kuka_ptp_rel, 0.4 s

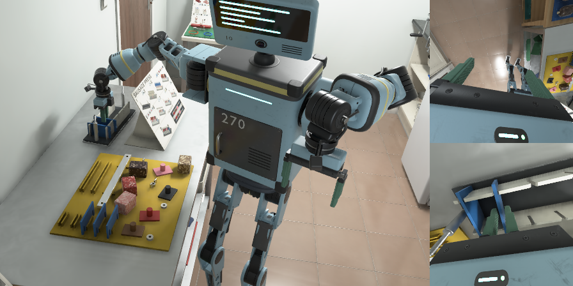R joints 94 123 -122 76 -78 57 19, -14 -767 82, 0 0 -100, -94 -33 0, 16. L joints -27 144 38 74 133 -93 18, 479 354 505, 0 0 -100, 0 -100 0, 110. Torso joints 518. Base. Camera 1300 545 1130, -74 -40 -54, -52 85 7

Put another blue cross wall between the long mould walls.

R: PTP_REL {A1 -3.68, A2 1.56, A3 5.21, A4 2.95, A5 -0.12, A6 2.15, A7 0.82}
